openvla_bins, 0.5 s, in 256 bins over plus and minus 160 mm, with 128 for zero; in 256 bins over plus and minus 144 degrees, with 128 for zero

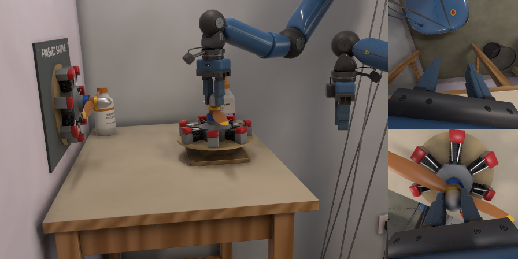R 59 -86 1230, 4 97 25, -72 -14 68, 30. L 424 -18 1190, 4 97 25, -19 25 -95, 49. Base. Camera 396, -4 -97 -25

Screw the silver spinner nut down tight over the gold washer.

129 128 128 128 118 125 115 128 128 128 128 128 128 134 128 128 128
